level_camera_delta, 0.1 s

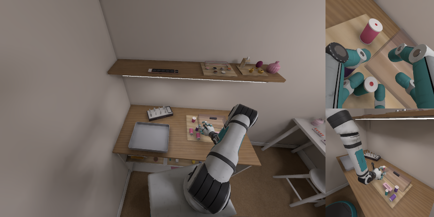R 398 934 634, -17 45 87, 96 28 5, 53, tips 0 -35 146, 32 -11 146, 20 28 146, -20 28 146, -32 -11 146. Base. Camera 1823, 0 73 68, 100 0 0

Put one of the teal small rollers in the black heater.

R500503498500500500493t500503500i496502500m498497500r502498500l504502500
